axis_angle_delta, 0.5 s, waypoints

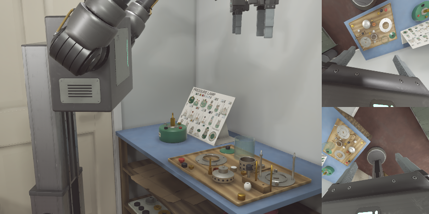R 557 -105 606, 0 0 -100, 0 -100 0, 110. L 532 347 601, 0 0 -100, 0 100 0, 110. Base. Camera 369 -1133 639, -10 97 -23, 100 9 -2

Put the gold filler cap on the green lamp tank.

right position: -0.2 0.1 0.2; rotation: -0.16 -0.99 0.01 0.2
left position: -0.3 0.1 0.1; rotation: -0.07 -1.00 -0.01 0.2
base: -0.1 0.0 -10.4
